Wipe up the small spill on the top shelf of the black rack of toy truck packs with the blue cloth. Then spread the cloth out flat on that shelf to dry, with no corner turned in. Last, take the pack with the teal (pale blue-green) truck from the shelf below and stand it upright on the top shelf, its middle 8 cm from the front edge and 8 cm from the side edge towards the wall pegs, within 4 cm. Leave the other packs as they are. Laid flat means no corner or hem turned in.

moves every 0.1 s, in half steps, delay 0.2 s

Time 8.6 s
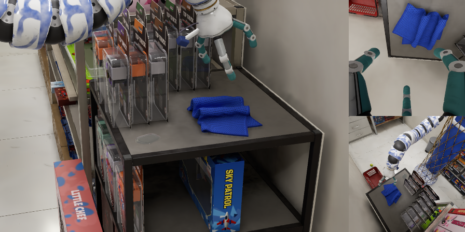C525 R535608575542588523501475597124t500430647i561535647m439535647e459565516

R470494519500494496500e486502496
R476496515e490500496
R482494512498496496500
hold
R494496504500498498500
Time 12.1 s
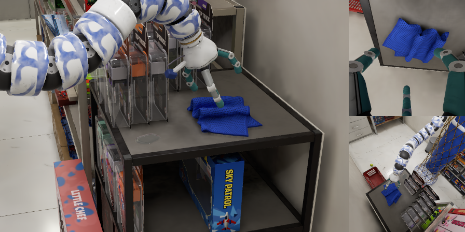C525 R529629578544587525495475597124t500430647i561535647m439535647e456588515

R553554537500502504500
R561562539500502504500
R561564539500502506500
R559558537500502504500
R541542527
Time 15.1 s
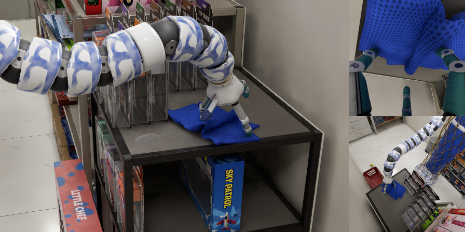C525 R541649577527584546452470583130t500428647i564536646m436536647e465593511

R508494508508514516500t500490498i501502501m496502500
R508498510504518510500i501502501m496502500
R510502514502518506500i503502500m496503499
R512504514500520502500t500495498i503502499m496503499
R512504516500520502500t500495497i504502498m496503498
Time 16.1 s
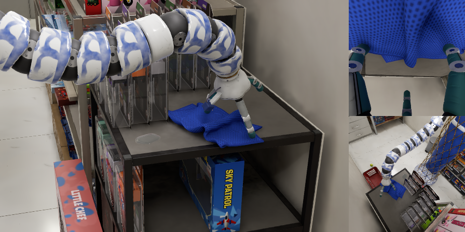C525 R546647581529586543474464590142t500411642i576544643m424544643e468589517

R512506516500520500500t500495496i506504495m494504495
R512506516498520500500t500498498m496502497
R512508516498520500500t500495496i507504495m494503495
R510508516498520500500t500496496i506503495m494503495
R510506516498520500500t500495495i506503495m494504495
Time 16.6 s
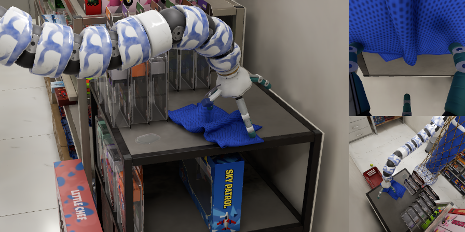C525 R549648584534586537486466593142t500404636i583548638m417548638e468588524

R510506516498520500500t500495496i506503496m494504496
R512504516498520500500t500495496i506503496m494503496
R514504516500522500500t500493495i507504495m493504495
R514504518500522500500t500495496
R514502516500520500500
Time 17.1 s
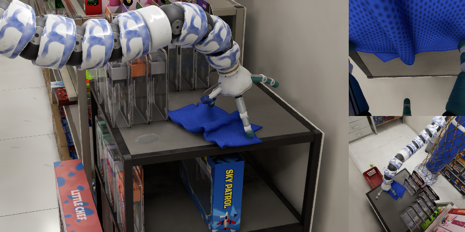C525 R551650587538587531498468595142t500395629i592552632m409553632e468586530

R508502514500514500500t500497498
Rt500497498
hold
Rt500498498
hold
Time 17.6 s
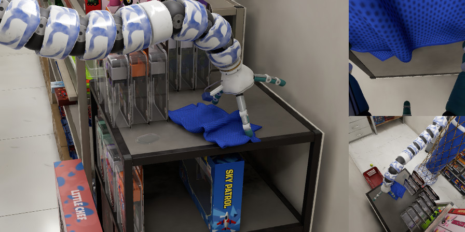C525 R554650589540588526507469595142t500392627i595555629m404555629e468583536

hold
hold
R500512502490502498500
R500522504482502496500
R494520504482490496500
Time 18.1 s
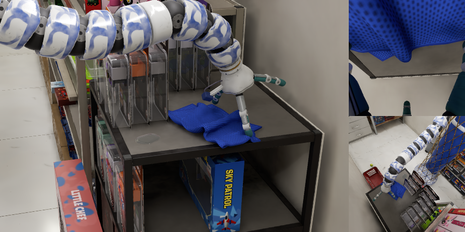C525 R554650589541588525508470595142t500392628i595555629m404555629e468583537

R488514502490474494500
R484504500498460494500
R482502496504452494500
R476502491504450494500
R470502485504448494500
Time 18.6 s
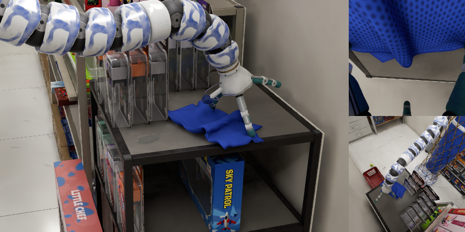C525 R552652590540589523495477597142t500392628i595557628m404555629e467583540

R462502483504448494500i501497501
R456502479506448494500i501496501
R451500475508448494500
R447500469508448494500i499495502
R439502465508448494500i499496502
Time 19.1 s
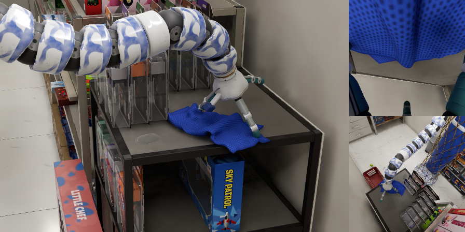C525 R545652587531587538460475588142t500392628i596556627m404555629e466590525

R433502464508448494500
R429502466508452494500i502496500e476530417
R421502464508458496500e468530419
R411502460508462496500i503496500
R407502460508464496500i504497499
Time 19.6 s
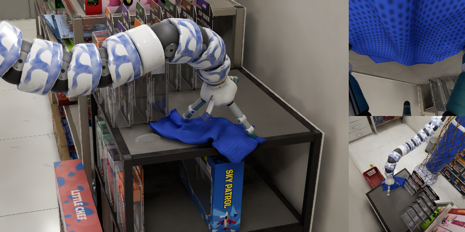C525 R534651581520585549436473572142t500392628i593555630m404555629e464594513

R407502458508466496500i503497499
R405504458508464496500t500497498
R411502458510460498500
R421502460512456498500
R441502457512452498500
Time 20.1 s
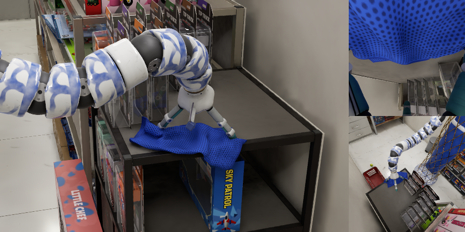C525 R516651573509583555421472554142t500391627i595555629m404555629e457600499

R463502451510450498500
R489502446510448500500t500500499
R507502444510450500500
R511502458508462500500t500500499
R509504474
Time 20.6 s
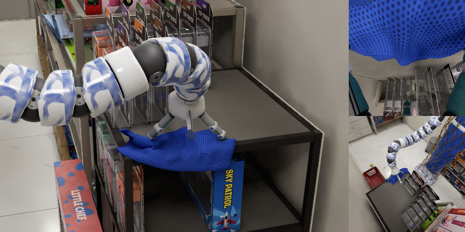C525 R508650563488580559408469523142t500392627i595555629m404555629e459599489

Ri503496499
hold
hold
hold
Ri504497499
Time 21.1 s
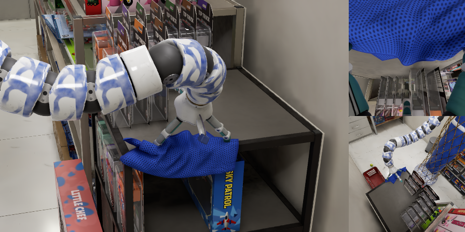C525 R509650560482579559406469513142t500392628i594555629m404555629e463597488

Rt500497498i504497498
Ri504497499
Ri502496500
hold
Ri499496502
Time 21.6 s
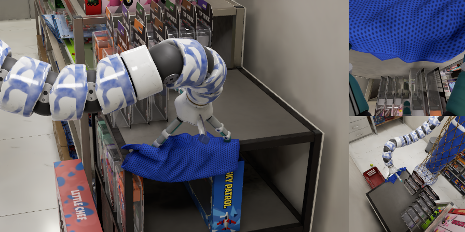C525 R509650560482579559406469513142t500391627i599556626m404555629e463597488

hold
Ri498496503
hold
Ri498496503
Ri497496503
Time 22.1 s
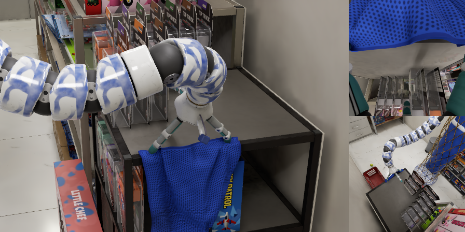C525 R509650560482579559406469513142t500391627i598555627m404555629e463597488

Rt500499499
hold
hold
Ri500498501
hold
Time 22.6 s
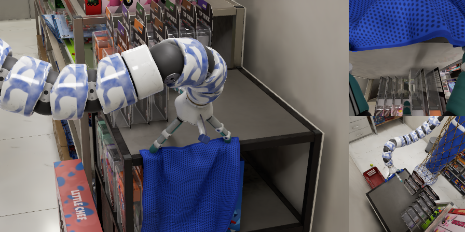C525 R509650560482579558406469513142t500391627i594554630m404555629e464597488

Rt500500499i500498500
hold
hold
Ri502498500
Ri503499499
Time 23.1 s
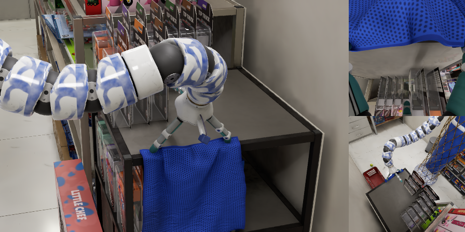C525 R509650560482579558406469513142t500392627i593554630m404555629e463597488

Rt500498499i503499499
hold
Ri501498500
Rt500499499
Ri500497501
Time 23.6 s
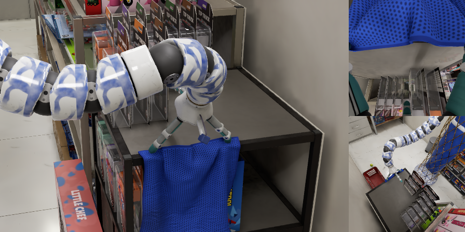C525 R509650560482579559406469513142t500391627i596556628m404555629e463597488

hold
hold
hold
Ri500496501
hold
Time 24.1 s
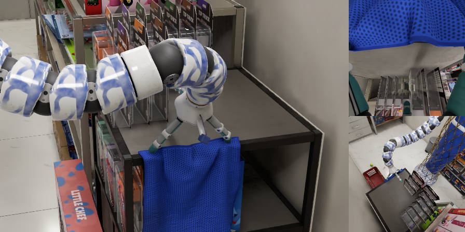C525 R509650560482579559406469513142t500391627i596556628m404555629e463597488

hold
hold
Ri501497500
hold
hold
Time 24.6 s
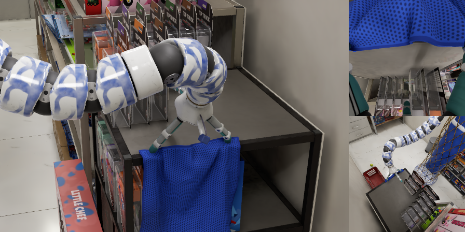C525 R509650560482579559406469513142t500391627i595555629m404555629e463597488

Ri502497500
Rt500500499i502497499
hold
hold
Rt500499499i503498499
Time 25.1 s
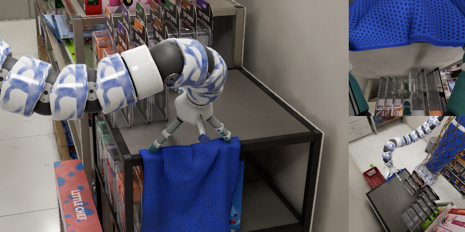C525 R509650560482579559406469513142t500392627i594555629m404555629e463597488

hold
Rt500498499i504498498
hold
hold
hold
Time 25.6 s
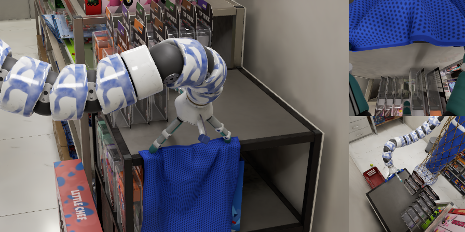C525 R509650560482579559406469513142t500391627i596555628m404555629e463597488

Ri501498500
hold
hold
hold
hold
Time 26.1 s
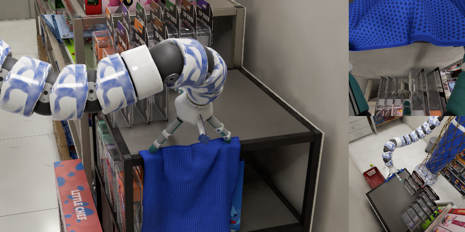C525 R509650560482579559406469513142t500391627i596555628m404555629e463597488

Rt500500499
hold
Ri501498500
Rt500499499
hold
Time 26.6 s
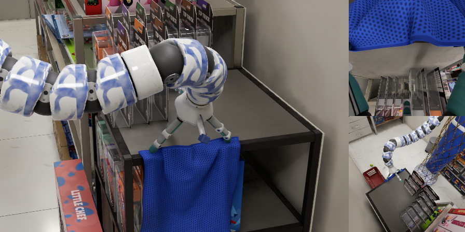C525 R509650560482579559406469513142t500392627i596555628m404555629e463597488

Ri500497501
hold
hold
hold
hold
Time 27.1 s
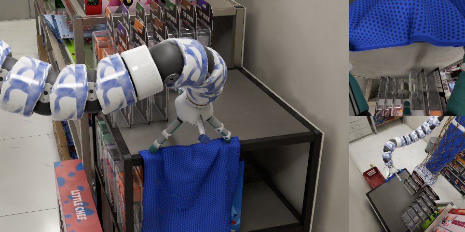C525 R509650560482579559406469513142t500392627i596555628m404555629e463597488

hold
hold
R498504506504504500500t500498499
R493504526504514500500
R491504552504524500500
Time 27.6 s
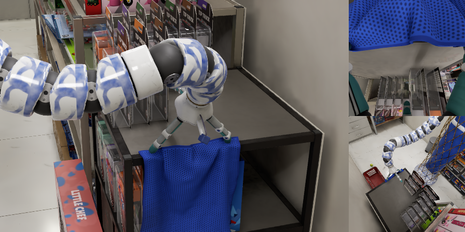C525 R509650560482579559406469513142t500391627i596555628m404555629e463597488

R488504576506528498500
R488504588506524498500
R496504594508514498500t500501500
R508504594508504500500
R520504592508496500500
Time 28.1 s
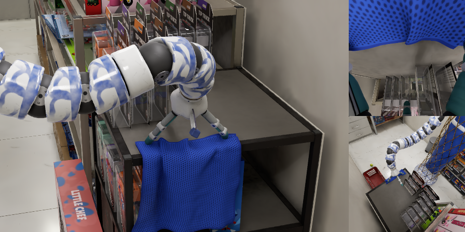C525 R508650572491579561409469526142t500390627i596555628m404555629e459600495

R524502587508490498500i499498501
R519496560508494488500
R509490528510504480500t500501501i499498502m501499501
R506488500510516478500t500504503i496497504m505497504
R504490484510526484500t500508505i490493509m510494508
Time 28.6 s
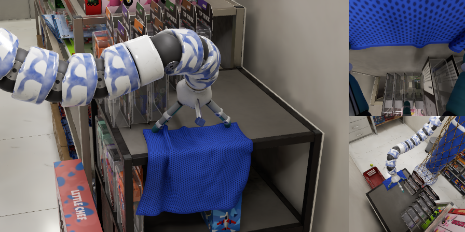C525 R512649586491577563407470523142t500391627i595556628m405555629e463598506

R500494480508528490500t500515509i478486516m520488514e451528455
R496498480508524494500t500503503i496495503m503498501
R494500480506522492500i499496502
R494500482506520492500t500499501i500496501m496503496
R492502480506520494500t500501501i498495503m509495506
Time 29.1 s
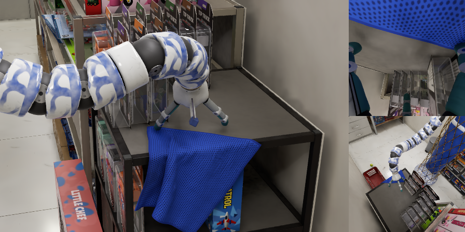C525 R513647583504576565410474535142t500401634i586553635m417548638e457601500

R489502478506520494500t500508504i489490507m520489511
R489502478506520494500t500518508i476483511m532481513
R490502480504520492500t500520509i472481511m533481510
R492500482504520492500t500519509i474481510m527484507
R492498482504518492500t500494500i514504497m479512493
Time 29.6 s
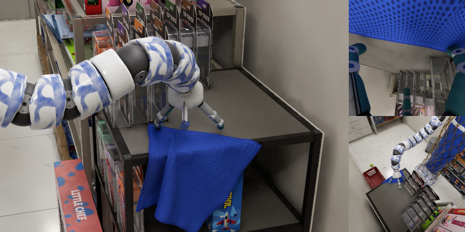C525 R512647578514574565416474547134t500416642i565542645m444532649e449605494

R490496482504518494500i525510493
R490498480504518496500i529512490
R492502482504518498500i524508489
R496504486504518498500i520505490
R496504488504516496500i517502491
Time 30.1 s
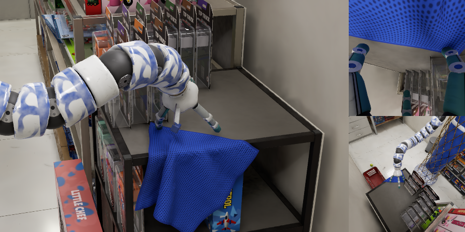C525 R512646574523573565421475556142t500411642i572547645m425543643e443607491

R498504490504516496500
R498504492504512494500i509497495
Ri506495497
Ri504493498
Ri503491500
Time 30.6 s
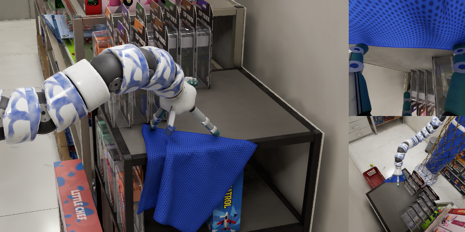C525 R512646572529571564428472563142t500410642i584553637m423544642e439608489

Ri501489502
R496504500i500488503
Ri499487504
Ri498486505
Ri496486506
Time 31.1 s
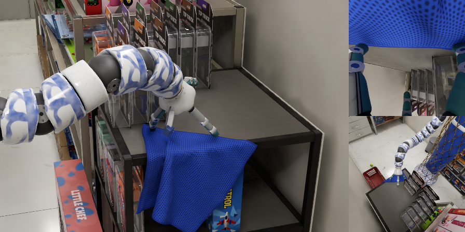C525 R512646572529571564428472564142t500410642i584550637m423544642e438609488

Ri495485506
Ri495485507
Ri494484507
Ri493484507
hold
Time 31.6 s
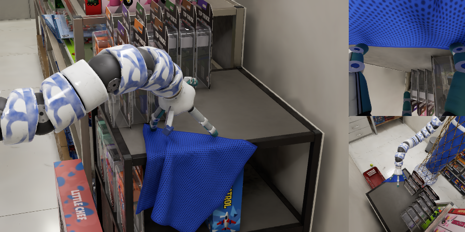C525 R511646572529571564429471564142t500410642i582548639m423544642e438609488

Ri493484506
hold
Ri494485505
Ri494485504
hold
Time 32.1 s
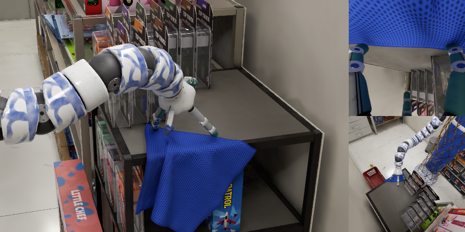C525 R511646571528572564428471564142t500410642i578545642m423544642e439609488

hold
hold
Ri500489502
Ri501490502
hold
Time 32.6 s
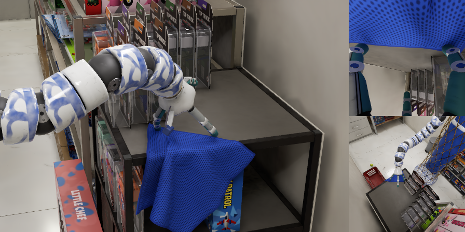C525 R511646571528571564428472564142t500410642i574542644m423544642e439609488

Ri502491501
hold
Ri503492500
Ri504492500
hold
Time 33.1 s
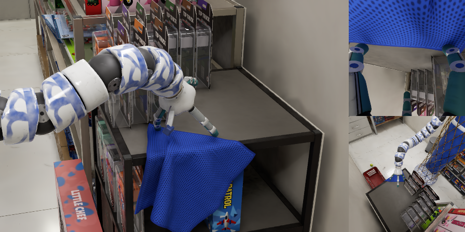C525 R512646571528571564428472564142t500410642i574542644m423544642e439609488

Ri505493499
hold
Ri506494499
Ri506494499
hold
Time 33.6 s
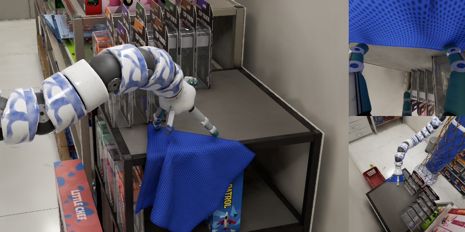C525 R512646571529571564428472564142t500410642i575543644m423544642e439609488

Ri507495498
R498508502500500494500t500499499i509496497m498501499
R504514498504502502500i510497496
R512520496508506512500
R536518499510500512500t500499500i511498496
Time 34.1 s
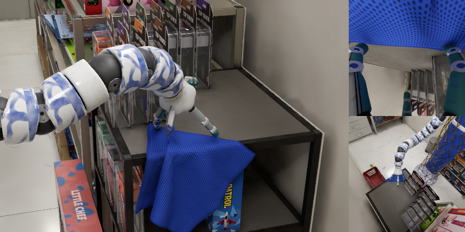C525 R512646571529571564428472564142t500410642i575543644m422545642e439609488

R562514507508492506500i511498495
R582508518506486498500
R589510528506486496500
R587508540508486496500t500498499i501496501
R581508552508486494500i498495502
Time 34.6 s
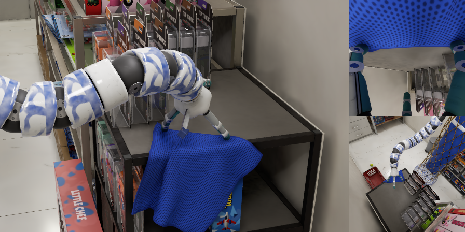C525 R521647572522570568429464560142t500410642i586546638m422545641e447607491

R567508564510484496500t500497498i496495503
R550508577510482496500i495494504
R526508585510482496500i496497503
R506508594510480496500t500505503i489496506m507496504
R486508598510480496500t500513506i482492508m515491507
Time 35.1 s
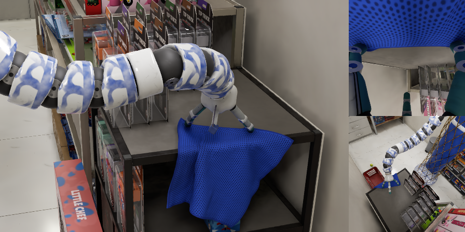C525 R535647584514567573422462550142t500408640i584545639m421545641e466599504

R476508599510480498500t500519508i476488509m522487508
R470506599510478500500t500518507i482489507m517490506
R468504601510478500500t500513506i491493505m509495504
R464504597508478502500t500505503i500499502m500500502
R464502593508478502500t500501501i504502501m496502500
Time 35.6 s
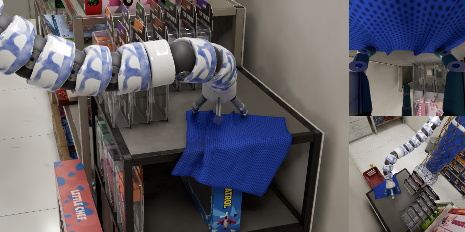C525 R533647601507564577416462539125t500424647i560535649m442533650e469597515

R470502573t500500499i505502499m496502498
R481504546504490502500t500499498i505501498m496503497
hold
Rt500500499i503500498m498501498
Rt500501500
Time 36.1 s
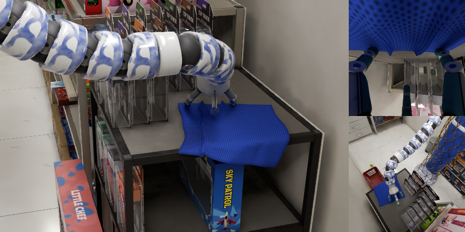C525 R528647615498562579412461528128t500426648i561538649m438536649e473593525

R496502504
Rt500502500
hold
Rt500501500
Ri503499499
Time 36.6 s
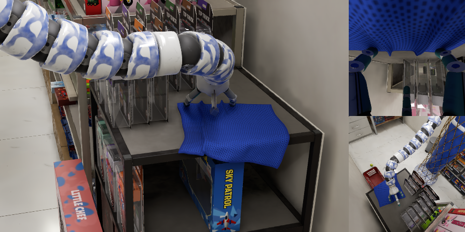C525 R528647615498561579412461528129t500427647i562538648m437536648e473592526

hold
hold
hold
hold
hold
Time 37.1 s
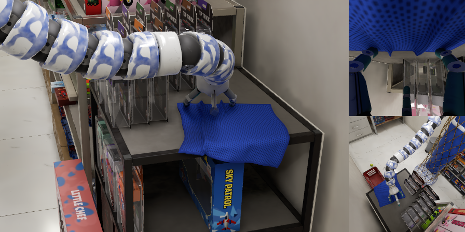C525 R527647615498561579412461528129t500427647i562538648m437536648e473593526

hold
hold
hold
hold
hold
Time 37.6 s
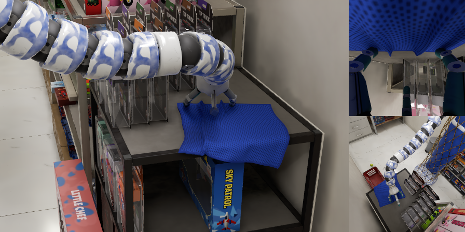C525 R527647615498561579412461528129t500427647i562538648m437536648e473593526

R496498500500508492500t500498500i505501499m498502499
R496496498498518484500i504500499m498501499
R496492494500524482500t500489498i512504497m490506497
R496492492500528482500t500490498i513504497m489506497
R500492490504528486500t500491497i515504495
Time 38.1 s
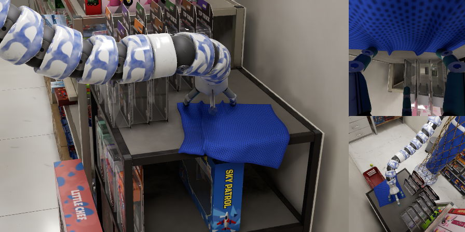C525 R527647615504562578412465532133t500425647i562540647m435537647e470595525

R500498488504528492500t500495498i513502495
R504496488506528494500i514502494
R506498486506528496500t500499500i514501495
R502500484506528496500i512500496
R502502486504528496500i511499496e462524483
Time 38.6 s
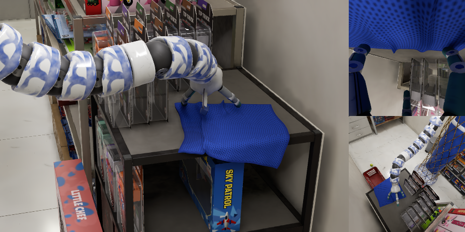C525 R529645613521560577418468547142t500413644i572546644m425543644e459602522

R504506486506526504500i511498496
R508514486508524514500t500498499i512497495m498501499
R506518492508514516500t500486490i521503485m487507490
R504514502506502510500t500478483i530510475m479512485
R500510510502492502500i530510473
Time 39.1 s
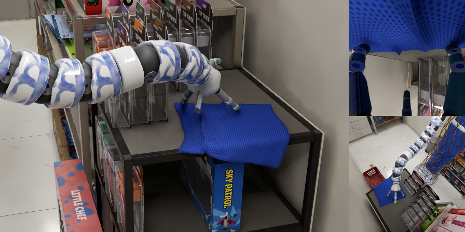C525 R531646610531559575429462559142t500411643i578547642m424544643e453605520

R500508516500488498500t500486488i521507478
R500508518500486498500t500490491
R499508522502484498500t500492493i506500493
R497506524504482496500t500493493i504499495
R495506528504480496500t500493493i502498497
